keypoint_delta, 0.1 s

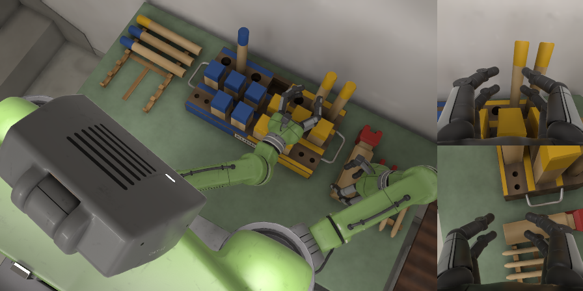R 326 1079 249, -37 90 24, 63 6 78, 52, tips 18 -34 146, 18 34 146, -18 34 146, -18 -34 146. L 226 1002 460, 60 4 80, 80 -4 -60, 38, tips 19 27 147, 18 -27 147, -18 -27 147, -18 27 147. Base. Camera 1199, -1 95 31, 100 2 0

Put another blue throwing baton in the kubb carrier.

R500500500497500497503500504t500501500i500500500m500500500r500500500 L460485510483517518468530509t500500500i500500500m500499500r500500500 B500500500
